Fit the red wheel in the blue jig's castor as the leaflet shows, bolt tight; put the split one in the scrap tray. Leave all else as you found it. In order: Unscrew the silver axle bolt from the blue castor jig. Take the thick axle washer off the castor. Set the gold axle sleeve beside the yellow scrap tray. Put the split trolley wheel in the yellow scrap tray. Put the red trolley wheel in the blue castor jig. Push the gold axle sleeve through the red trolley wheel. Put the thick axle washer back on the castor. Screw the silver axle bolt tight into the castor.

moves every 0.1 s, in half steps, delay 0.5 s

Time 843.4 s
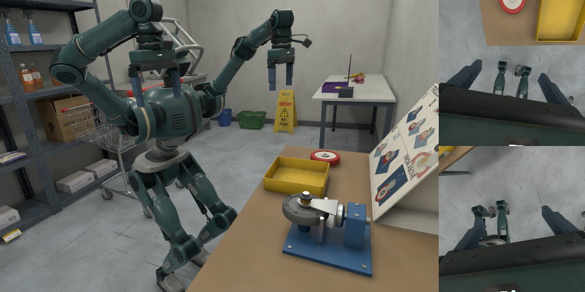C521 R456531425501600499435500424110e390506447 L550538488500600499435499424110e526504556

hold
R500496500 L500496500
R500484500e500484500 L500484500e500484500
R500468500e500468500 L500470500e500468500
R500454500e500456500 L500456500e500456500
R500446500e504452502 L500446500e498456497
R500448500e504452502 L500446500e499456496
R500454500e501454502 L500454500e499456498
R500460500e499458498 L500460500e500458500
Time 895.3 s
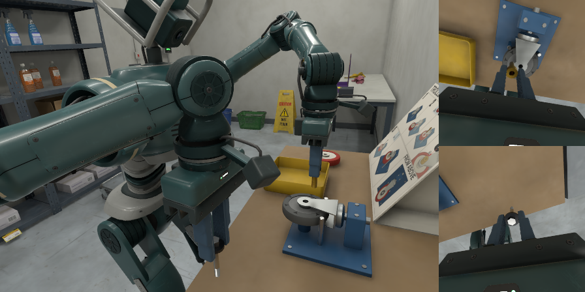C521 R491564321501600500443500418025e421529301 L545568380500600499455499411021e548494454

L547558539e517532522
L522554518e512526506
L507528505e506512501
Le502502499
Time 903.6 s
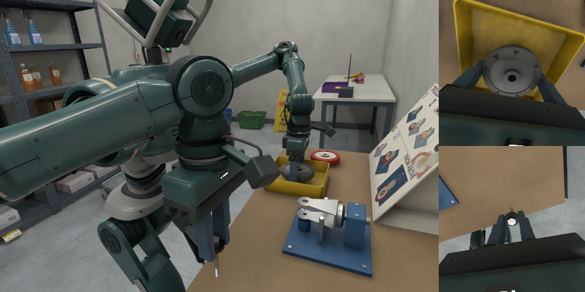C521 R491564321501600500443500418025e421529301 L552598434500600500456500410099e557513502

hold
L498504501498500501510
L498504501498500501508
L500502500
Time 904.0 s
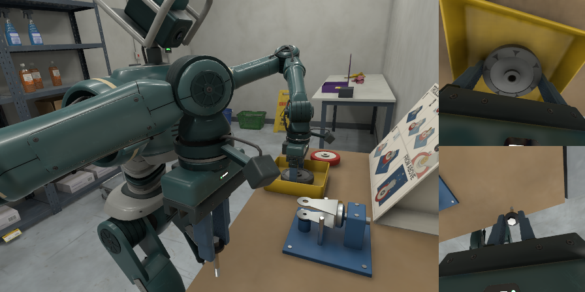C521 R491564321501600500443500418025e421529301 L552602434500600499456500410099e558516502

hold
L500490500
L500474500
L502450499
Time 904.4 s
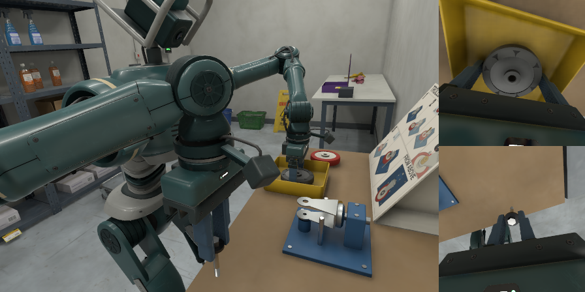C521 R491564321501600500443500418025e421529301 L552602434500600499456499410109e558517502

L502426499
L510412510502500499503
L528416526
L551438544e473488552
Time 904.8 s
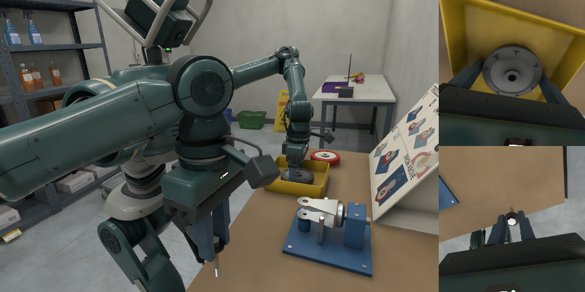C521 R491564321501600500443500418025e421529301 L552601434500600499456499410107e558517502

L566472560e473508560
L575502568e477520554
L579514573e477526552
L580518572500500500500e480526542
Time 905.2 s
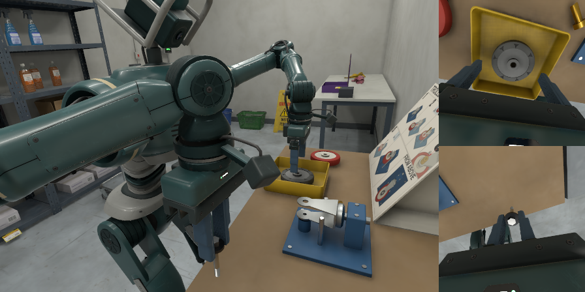C521 R491564321501600500443500418025e421529301 L553586435501600499456499410110e555512506

L577522571e483526534
L571532569e487530528
L556544560e490534523
L539550546e496532514
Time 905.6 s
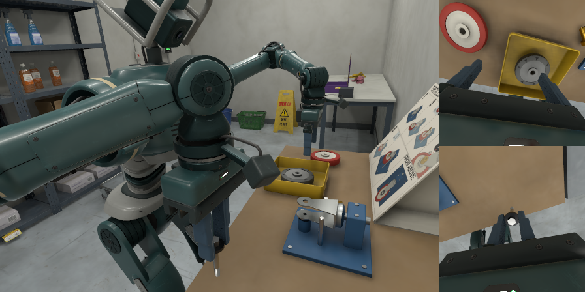C521 R491564321501600500443500418025e421529301 L567581448500600499456499410110e550512518

L521542529
L510528515
hold
L501504502
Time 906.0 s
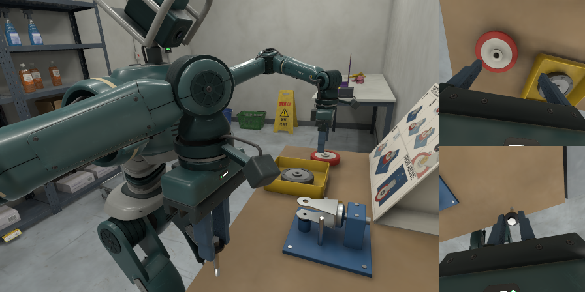C521 R491564321501600500443500418025e421529301 L582586462499600499456499410110e546518526

hold
hold
L499502498
L500508500
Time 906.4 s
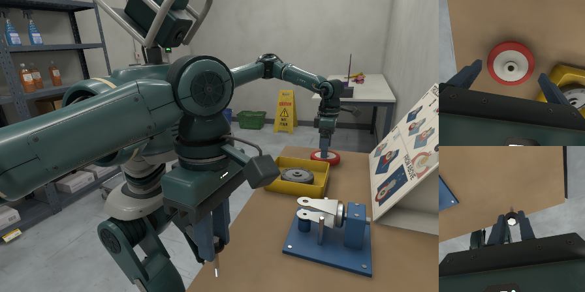C521 R491564321501600500443500418025e421529301 L587594468500600499456499410110e545523528

L500512503
L500512503
L500510500
L500510500
L500512500
L500512500
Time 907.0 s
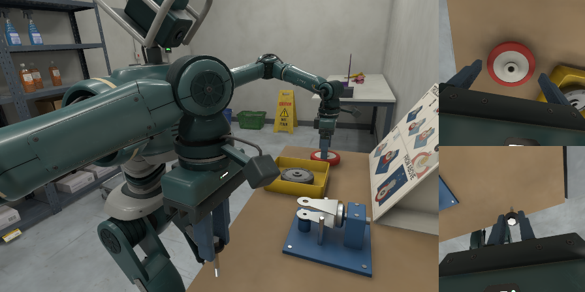C521 R491564321501600500443500418025e421529301 L587595468500600499456499410110e545523528

L500512500
L500512500
L500512500
L500512500
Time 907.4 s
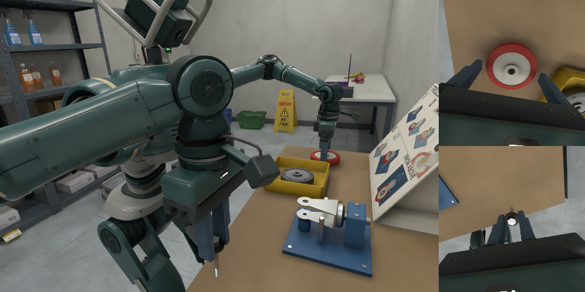C521 R491564321501600500443500418025e421529301 L587597468500600499456499410110e545524528

L500512500
L500512500
L500508500
hold
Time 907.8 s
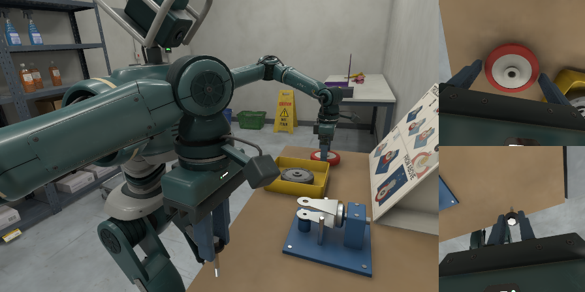C521 R491564321501600500443500418025e421529301 L587600468500600499456499410110e546525528

hold
L500500500500502500475
hold
L500500500500500500500
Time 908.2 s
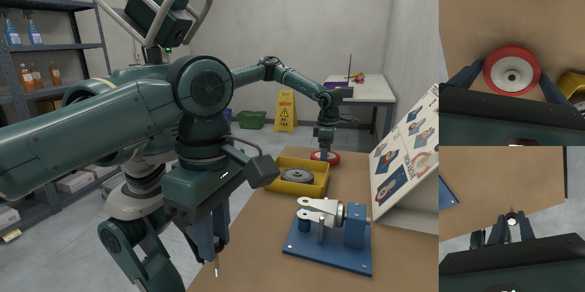C521 R491564321501600500443500418025e421529301 L587602468500600499456499410110e546525527

hold
hold
hold
L500482500
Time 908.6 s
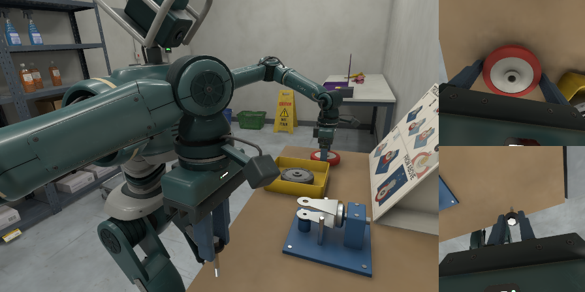C521 R491564321501600500443500418025e421529301 L587603468500600499455499411103e546525527

L499460498
L495434491
L484424480
L464442455e506476488
L443470428e519476469
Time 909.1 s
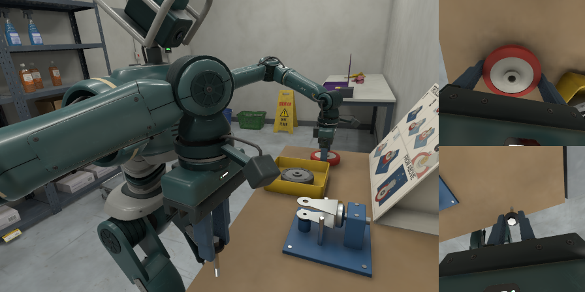C521 R491564321501600499443500418025e421529301 L587603468500600499455499410099e546525527

L433490416e528476455
L428496414e530478451
L428498414e531476442
L428500414
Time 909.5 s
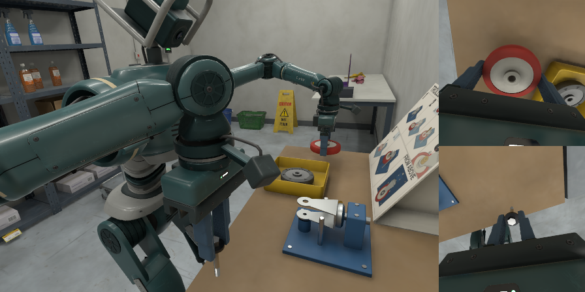C521 R491564321501600499443500418025e421529301 L584589465500600499456499410099e545523529

L431500414
L431498414
L431498414
L431500414e520480407
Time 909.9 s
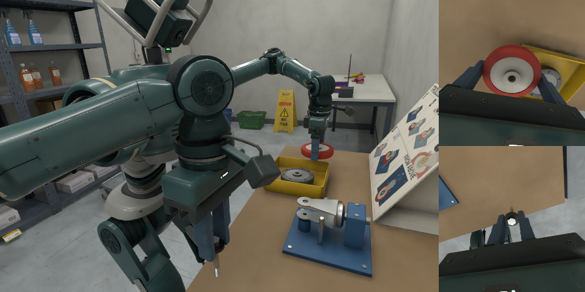C521 R491564321501600499443500418025e421529301 L570587448500600500455500410099e550518520

L431502414499500498500e515480401
L433502413e509486396
L434506414e503494395
L437510415e498500394
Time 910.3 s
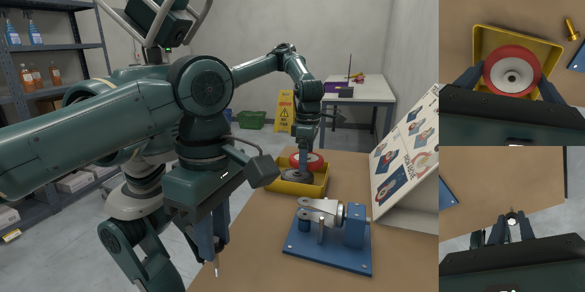C521 R491564321501600499443500418025e421529301 L556587430500600499455500410099e556514505

L443508415e491502399
L452506421e486504409
L457502424e482504420
L464500426
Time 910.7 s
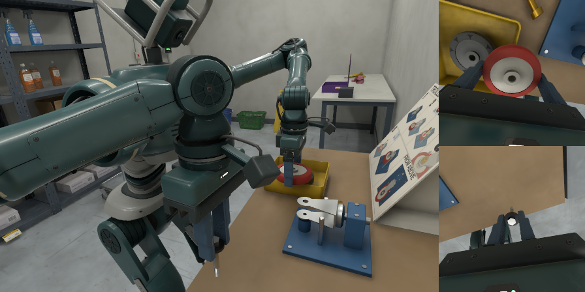C521 R491564321501600499443500418025e421529301 L543588414501600499455500410099e560511484

L482498435499500498500
L502498448498500497500
L518498462
L527498476498500497500
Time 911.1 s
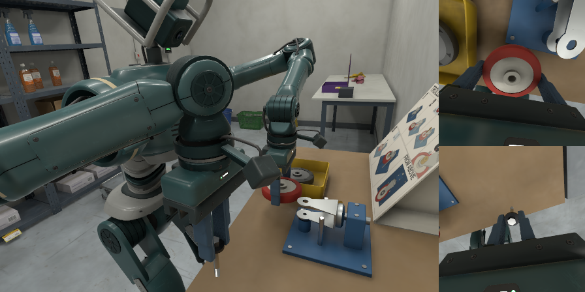C521 R491564321501600499443500418025e421529301 L530590395500600499455499410099e558511462

L520498487
hold
hold
hold
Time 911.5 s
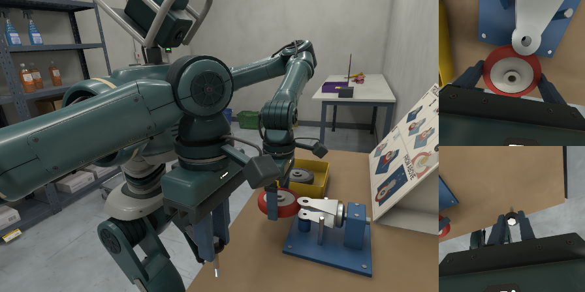C521 R491564321501600499443500418025e421529301 L527590382502600498456499410099e554513449

L503498500
L506498498
L510498497
L507500497
L506500498
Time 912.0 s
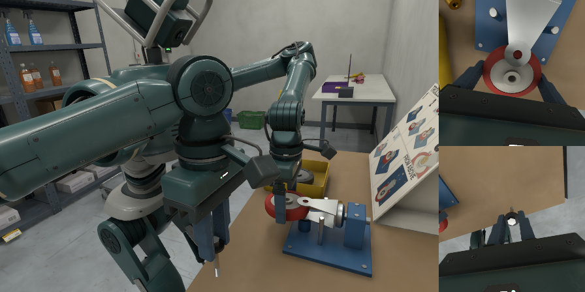C521 R491564321501600500443500418025e421529301 L530590379503600498456499410099e554513448

hold
L502500499
L502502499
L503502498
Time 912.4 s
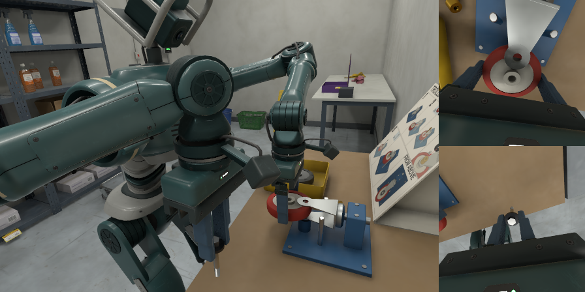C521 R491564321501600500443500418025e421529301 L532590379503600498456499410099e554514448

L506500498
L506498498
L507498497
L509498495500500503500
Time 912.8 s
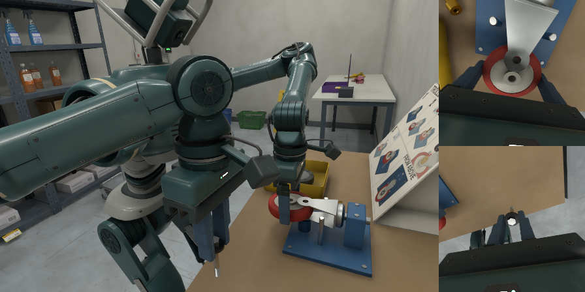C521 R491564321501600500443500418025e421529301 L532590379503600498456499410099e554514448

L511498494
L511498494501500502500
L509498495501500502500
L511498494
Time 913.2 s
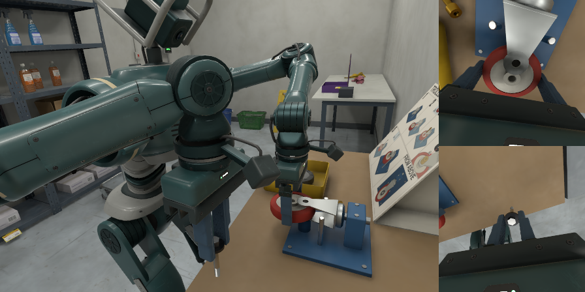C521 R491564321501600500443500418025e421529301 L533590378503600498456499410099e554514448

L511500494
L511500494
L509498495
L509498495
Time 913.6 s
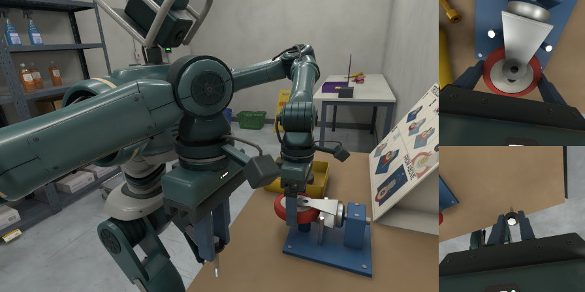C521 R491564321501600499443500418025e421529301 L536590377501600498456499410099e554515448

L507498497
L507500497
hold
hold
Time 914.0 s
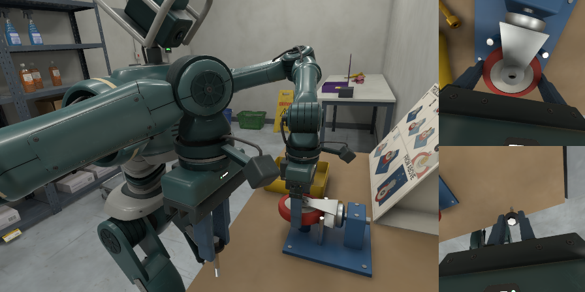C521 R491564321501600500443500418025e421529301 L538590376501600498455499410099e554516447

L500498500
hold
hold
L501498502
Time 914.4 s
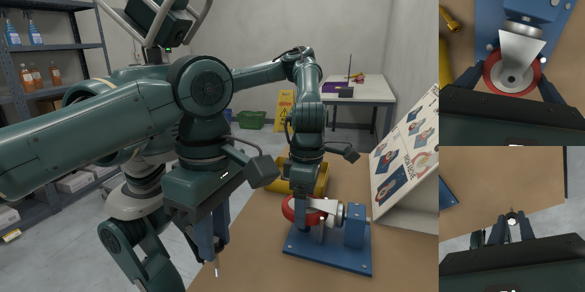C521 R491564321501600500443500418025e421529301 L539590375501600498456499410099e554517447

hold
hold
hold
L501500502500500500511
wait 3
L500490500
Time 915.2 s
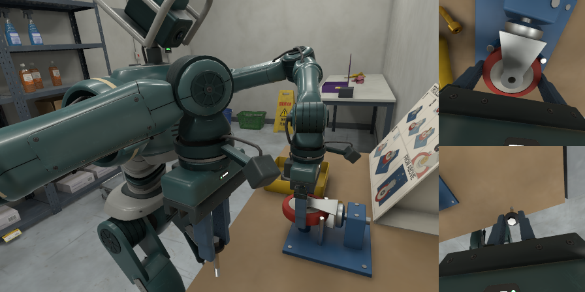C521 R491564321501600500443500418025e421529301 L540590375501600498456499410099e554517447

L499474498
L499454498501500502500
L498440501
L505444506501494502500e495466509
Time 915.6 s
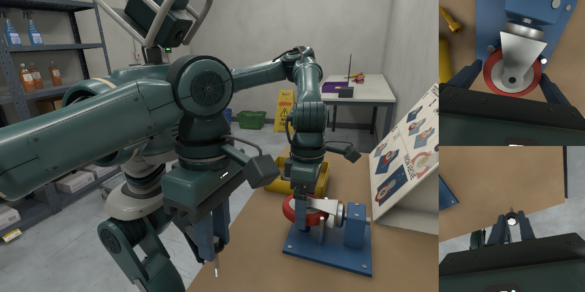C521 R491564321501600499443500418025e421529301 L540590375501600498456499410110e554517447

L514460514501482502500
L526480523502472499460
L535494528502466499460
L542500533503464498460
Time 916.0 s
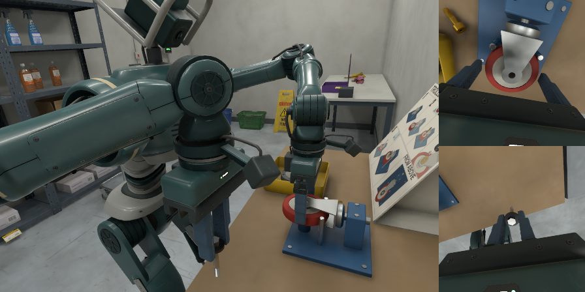C521 R491564321501600500443500418025e421529301 L540585375500600498455499410110e554514448

L547502537507462497460
L548502538509462495460
L547502537509462495460
L544506536509464493460
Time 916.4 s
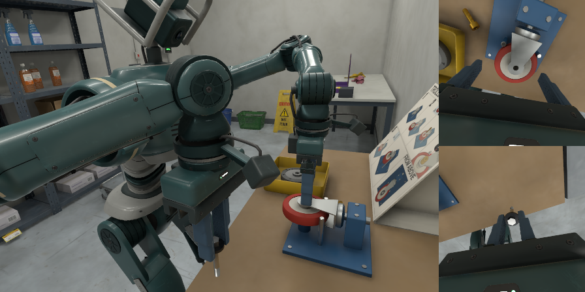C521 R491564321501600500443500418025e421529301 L542576378500600499466499406108e554509451

L539510533509464493468
L531526529509464495500
L524544524507466497500
L515554519505474496500
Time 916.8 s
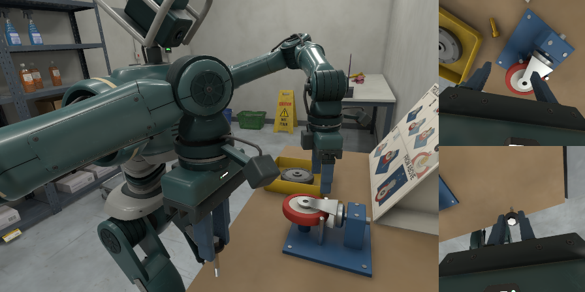C521 R491564321501600500443500418025e421529301 L552576385502600503492504400072e555508457

L507548512502480496500
L501532507502488499500e501508494
hold
hold
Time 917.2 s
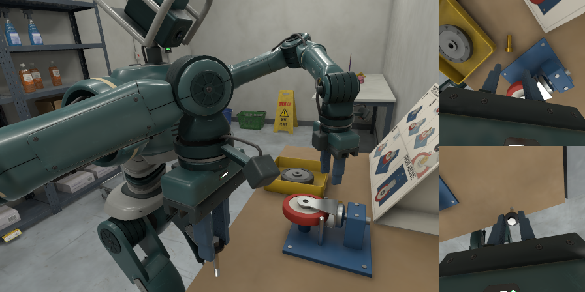C521 R491564321501600499443500418025e421529301 L560579392504599510519510402036e556508459

hold
hold
L501514502
L501528504
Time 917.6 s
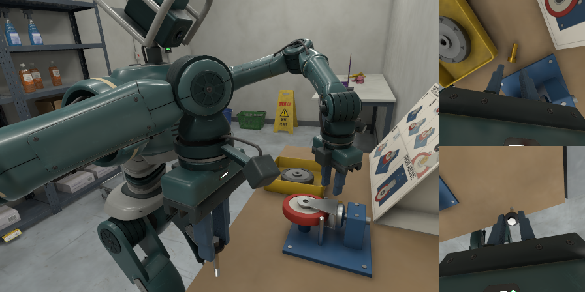C521 R491564321501600499443500418025e421529301 L562589395504599514534512407031e557512459

L502538506500498500500
L502538506
L501534504
L499528506
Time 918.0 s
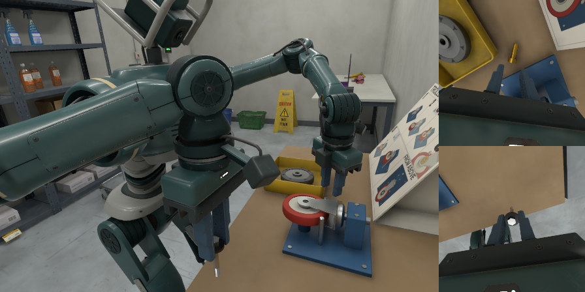C521 R491564321501600500443500418025e421529301 L562589395504599514534512407031e557512459

L501524504
L501518502
L501514502
L500514503
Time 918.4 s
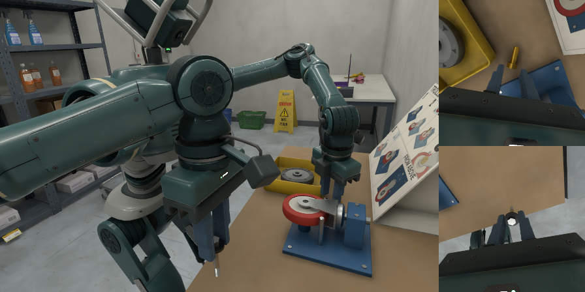C521 R491564321501600499443500418025e421529301 L562596396503599514535512407031e558515458

hold
hold
L500500500
L500500500500500500469
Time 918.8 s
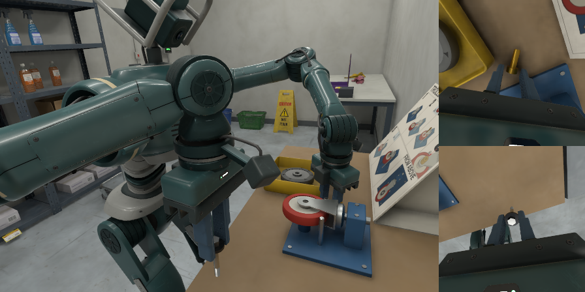C521 R491564321501600499443500418025e421529301 L562601397504599514535512407031e558518458

hold
hold
hold
hold
hold
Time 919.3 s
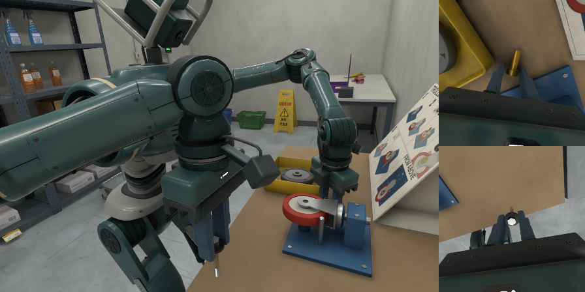C521 R491564321501600500443500418025e421529301 L562603397504599514535512407031e559519458

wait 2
L499482496
L498462494
L498442491
L498436491
L494438489494496505500
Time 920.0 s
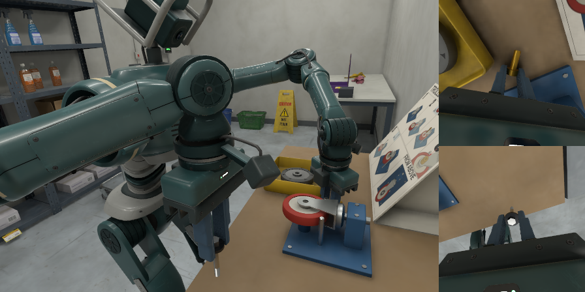C521 R491564321501600500443500418025e421529301 L562603397503599514535512407020e559519458

L490448488488490510500e499476521
L486454486483486517500
L482458484478482520500
L479460483475480523500
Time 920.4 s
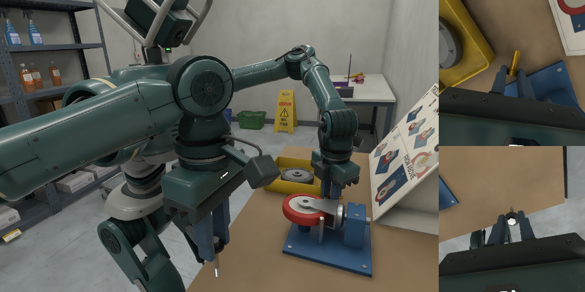C521 R491564321501600500443500418025e421529301 L562598396504599514535512407020e558515459

L479460481472480522500
L479464481475482523500
L477470480475482523500
L478478482475480523500
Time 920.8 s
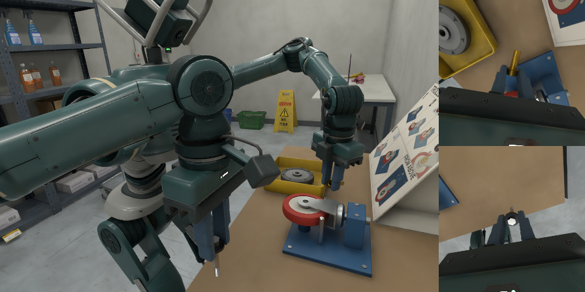C521 R491564321501600500443500418025e421529301 L560584394497600506540507408020e558511462

L481484482473480521500
L481488482473482521500
L481488482475482523500
L481488482473480524500
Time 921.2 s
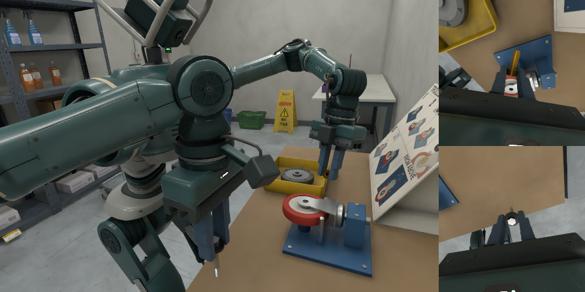C521 R491564321501600500443500418025e421529301 L556576390481597486552498414020e560512471

L482490481473480524500
L481490482473480524500e501524533
L479490481475480523500e501530533
L481490482473480521500e499534531
